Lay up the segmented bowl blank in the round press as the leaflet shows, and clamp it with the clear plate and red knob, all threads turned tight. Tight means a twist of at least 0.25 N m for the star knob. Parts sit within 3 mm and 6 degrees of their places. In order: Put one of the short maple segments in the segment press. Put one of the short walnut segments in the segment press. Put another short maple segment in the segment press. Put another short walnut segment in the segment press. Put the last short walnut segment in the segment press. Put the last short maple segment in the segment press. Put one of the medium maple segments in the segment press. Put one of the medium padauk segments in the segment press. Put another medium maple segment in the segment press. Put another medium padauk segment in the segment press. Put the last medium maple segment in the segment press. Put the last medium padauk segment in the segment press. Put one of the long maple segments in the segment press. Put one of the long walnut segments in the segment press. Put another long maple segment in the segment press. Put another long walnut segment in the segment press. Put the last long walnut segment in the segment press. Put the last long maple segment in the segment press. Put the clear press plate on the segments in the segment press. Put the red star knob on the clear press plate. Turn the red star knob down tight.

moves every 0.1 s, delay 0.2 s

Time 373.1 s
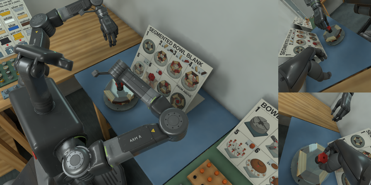C552 R475703421500600500493500600022t516521625i515572625m507545571r490541563l478540557e528659336 L458693489499600501442499581048t515485625i523422626m506421626r490460566l479461560e379661479

Rt494497500i506503500
Rt485501500i514499500
Rt480507500i519494500
Rt483509499i516492500
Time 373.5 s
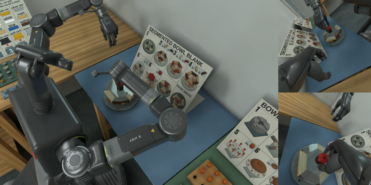C552 R475703421500600500493500600029t515517625i515577625m507545571r490541563l478540557e528658336 L457693489499600501442499581048t515485625i523422626m506421626r490460566l479461560e379661479

Rt493510499i507491499
Rt503512500i498489499
Rt508513500i493488498
Rt510509501
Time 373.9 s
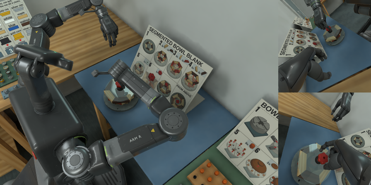C552 R475703421500600500493500600019t495523625i535570626m507545571r490541563l478540557e528658336 L458693489499600501442499581048t515485625i523422626m506421626r490460566l479461560e379661479

Rt510507500i494493498
Rt511507500i494493498
Rt512507499i492494497
Rt513507498i491494497
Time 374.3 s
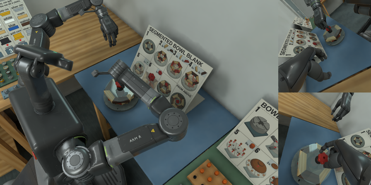C552 R475703421500600500493500600012t497527625i532565625m507545571r490541563l478540557e528658336 L458693489499600501442499581048t515485625i523422626m506421626r490460566l479461560e379661479

Rt514508498i490493497
Rt515509498i491492498
Rt513511498i492491498
Rt511512498
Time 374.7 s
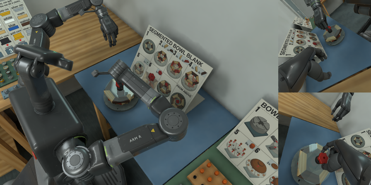C552 R475703421500600500493500600020t505522625i524570625m507545571r490541563l478540557e528659336 L458693489499600501442499581048t515485625i523422626m506421626r490460566l479461560e379661479

Rt506500500i496501500
Rt504497500i498504500
Rt502496500i498505500
Rt497497500i502503500
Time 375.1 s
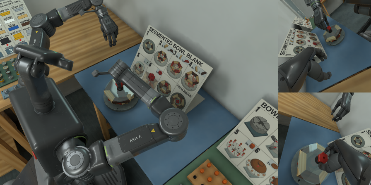C552 R475703421500600500493500600023t516520625i515573625m507545571r490541563l478540557e528659336 L458693489499600501442499581048t515485625i523422626m506421626r490460566l479461560e379661479

Rt488499500i511500500
Rt481504500i518495500
Rt481508499i519492500
Rt489510499i511491499
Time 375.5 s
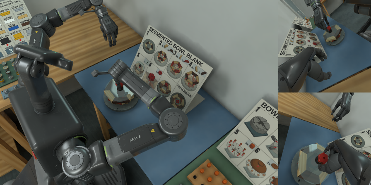C552 R475703421500600500493500600029t515517625i515577625m507545571r490541563l478540557e528658336 L457693489499600501442499581048t515485625i523422626m506421626r490460566l479461560e379661479

Rt499511500i501490499
Rt506513500i494489498
Rt508512500i493489498
Rt510508500i495493498
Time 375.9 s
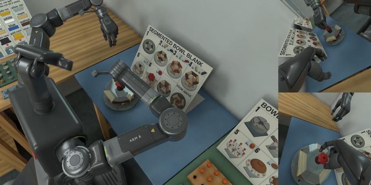C552 R475703421500600500493500600014t495526625i535567625m507545571r490541563l478540557e528658336 L458693489499600501442499581048t515485625i523422626m506421626r490460566l479461560e379661479

Rt511507500i494493498
Rt512506500i493494498
Rt513507499i491494498
Rt514507498i491494497
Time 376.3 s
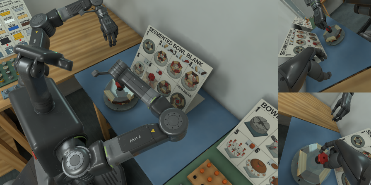C552 R475703421500600500493500600012t498527625i532565625m507545571r490541563l478540557e528658336 L458693489499600501442499581048t515485625i523422626m506421626r490460566l479461560e379661479

Rt514509498i490493498
Rt514510498i491492498
R500499498t512512497i493491498
Rt510512497
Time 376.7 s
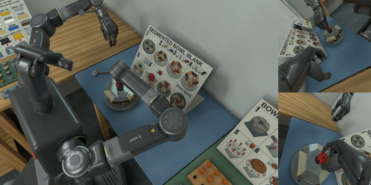C552 R475703421500600500493500600020t507522625i522570625m507545571r490541563l478540557e528659336 L458693489499600501442499581048t515485625i523422626m506421626r490460566l479461560e379661479

Rt504498499i498502500
Rt502495500i499505500
Rt499495500i500505500
Rt492498500i507503500
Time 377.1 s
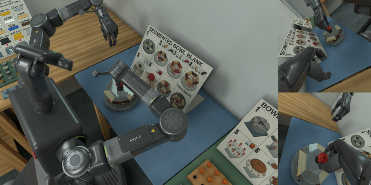C552 R475703421500600500493500600023t517520625i514573625m507545571r490541563l478540557e528659336 L458693489499600501442499581048t515485625i523422626m506421626r490460566l479461560e379661479

Rt483502500i515498500
Rt480507500i520493500
Rt485509500i514491500
Rt495511500i505490500
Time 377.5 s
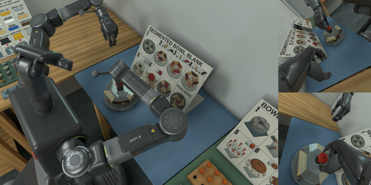C552 R475703421500600500493500600029t509517625i522577625m507545571r490541563l478540557e528659336 L457693489499600501442499581048t515485625i523422626m506421626r490460566l479461560e379661479

Rt504513500i496489499
Rt508513500i493488498
Rt510508501i494492498
Rt510507500
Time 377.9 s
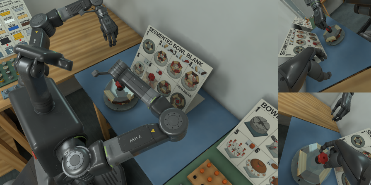C552 R475703421500600500493500600012t496527625i534565625m507545571r490541563l478540557e528659336 L458693489499600501442499581048t515485625i523422626m506421626r490460566l479461560e379661479

Rt511506500i493493498
Rt512507499i492494497
Rt513507498i491494497
Rt513508498i491493497
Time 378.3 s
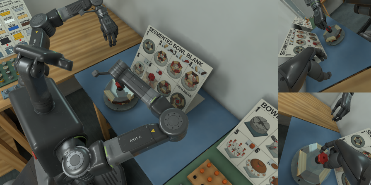C552 R476703421500600500493500600013t499527625i531566626m507545571r490541563l478540557e528659336 L458693489499600501442499581048t515485625i523422626m506421626r490460566l479461560e379661479

Rt514509498i492492498
Rt512510498i493491498
Rt510511498i495490498
Rt504499500i496502500
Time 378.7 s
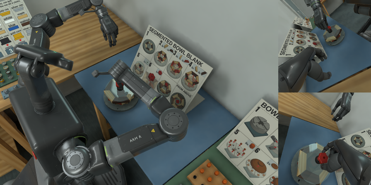C552 R475703421500600500493500600020t507523625i522571625m507545571r490541563l478540557e528659336 L458693489499600501442499581048t515485625i523422626m506421626r490460566l479461560e379661479

Rt502496500i498504500
Rt501495500i500505500
Rt496497500i505503500
Rt488500500i513500500
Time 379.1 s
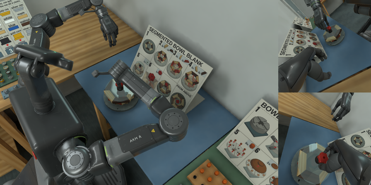C552 R475703421500600500493500600025t515520625i515574625m507545571r490541563l478540557e528659336 L458693489499600501442499581048t515485625i523422626m506421626r490460566l479461560e379661479

Rt482506500i518495500
Rt483509499i516492500
Rt492510499i508491499
Rt501511500i499489499
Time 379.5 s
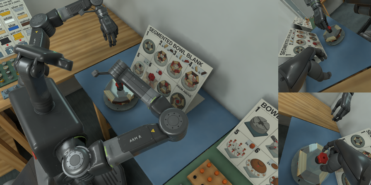C552 R475703421500600500493500600028t507517625i524576626m507545571r490541563l478540557e528659336 L458693489499600501442499581048t515485625i523422626m506421626r490460566l479461560e379661479

Rt508512500i494488498
Rt510509500i493491498
hold
Rt509507500
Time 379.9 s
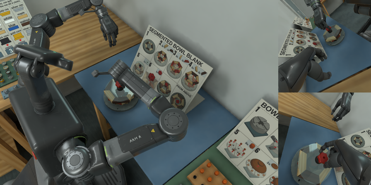C552 R475703421500600500493500600012t496528625i534565625m507545571r490541563l478540557e528659336 L458693489499600501442499581048t515485625i523422626m506421626r490460566l479461560e379661479

Rt509508500i495492498
hold
Rt509508500i495493498
Ri495493498
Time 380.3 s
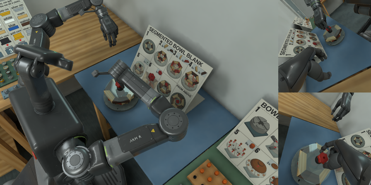C552 R475703421500600500493500600014t498526625i532566625m507545571r490541563l478540557e528659336 L458693489499600501442499581048t515485625i523422626m506421626r490460566l479461560e379661479

Rt509509500i495493498
Rt509509499
Rt506511498i496491497
Rt503507499i498495498
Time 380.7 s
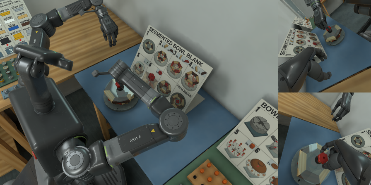C552 R475703421500600500493500600016t501525625i530568625m507545571r490541563l478540557e528659336 L458693489499600501442499581048t515485625i523422626m506421626r490460566l479461560e379661479

Rt498500500i501501500
Rt497496500i503505500
Rt500495500i500505500
Rt506494500i494506500
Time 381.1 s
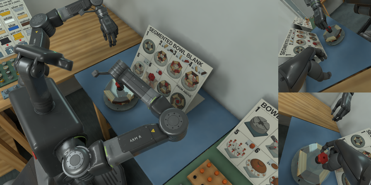C552 R475703421500600500493500600018t500524625i530569625m507545571r490541563l478540557e528659336 L458693489499600501442499581048t515485625i523422626m506421626r490460566l479461560e379661479

Rt512495500i488505500
Rt514496500i487504500
Rt498500500i501500500
Rt502499500i498500500m500499502r500499502l500499501
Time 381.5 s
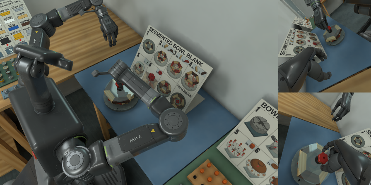C552 R475703421500600500493500600027t505518625i524576625m507545571r490541563l478540557e528659336 L458693489499600501442499581048t515485625i523422626m506421626r490460566l479461560e379661479

Rt504499499i496500500m500499504r500500502l500500501
Rt507503499i494502500r500499503l501499503
Rt504507499i497496500
Rt501505500
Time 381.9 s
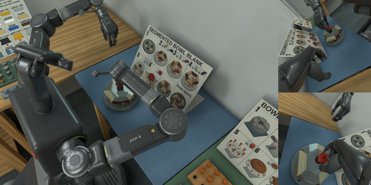C552 R475703421500600500493500600029t511517625i518577625m507544573r490541564l478540558e528659336 L458693489499600501442499581048t515485625i523422626m506421626r490460566l479461560e379661479

Rt501499500i500495500
Rt500499500i500499500
Rt500505499i500496499m500500499r500500499l500500499
Rt501510499i501491499m500500497r500500497l500500497
Rt501511498i501490498
Rm500500497r500500497l501500497
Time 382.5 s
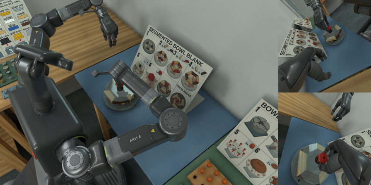C552 R475703421500600500493500600024t515520624i515573625m507544574r490540566l479539559e528659336 L458693489499600501442499581048t515485625i523422626m506421626r490460566l479461560e379661479

Rt501510498i501490498m500500497r500500497l501500497
Rm500500497
Rm500500497r500500497l500500498
hold
